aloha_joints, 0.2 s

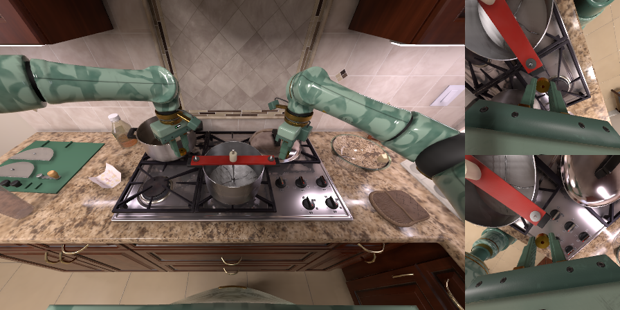R joints 82 35 -73 95 128 -128 -126, 478 -172 241, 0 0 -100, 77 -64 0, 26. L joints 111 32 -115 92 133 -90 129, 489 170 240, -1 0 -100, -74 68 0, 24. Torso joints 465. Base. Head 0 45. Camera 112 0 595, 71 0 -71, 0 -100 0
[1.939, 0.553, -2.003, 1.603, 2.315, -1.571, 2.244, 0.22, 1.429, 0.609, -1.267, 1.662, 2.234, -2.228, -2.204, 0.23, 0.465, 0.000, 0.000, 0.000, 0.001, 0.784]

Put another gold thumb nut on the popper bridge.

[1.968, 0.485, -2.071, 1.529, 2.348, -1.508, 2.564, 0.00, 1.374, 0.550, -1.184, 1.601, 2.213, -2.311, -2.584, 0.00, 0.465, 0.000, 0.000, 0.000, 0.002, 0.785]
